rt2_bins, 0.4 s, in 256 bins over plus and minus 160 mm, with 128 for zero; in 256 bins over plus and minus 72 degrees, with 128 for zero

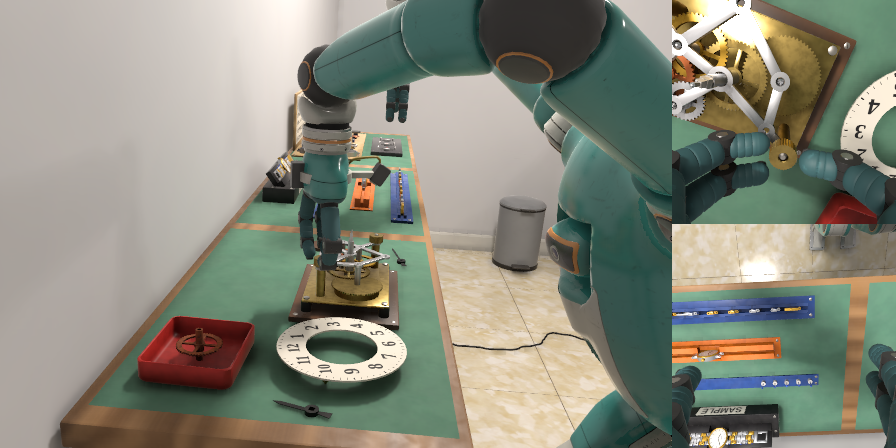R 416 -338 212, 0 0 -100, 0 100 0, 126, tips 0 -75 146, 12 74 147, -12 74 147. L 508 152 69, 0 -1 -100, -30 95 -1, 20, tips 0 19 129, 12 -18 131, -12 -18 130. Base. Camera 446 903 355, 6 -95 -30, -100 -8 5

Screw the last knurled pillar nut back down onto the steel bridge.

0 128 128 128 128 128 128 0 128 128 128 128 128 128 128 128 128 127 128 128 128 128 133 220 128 126 128 128 130 128 128 129 128 128 128 128
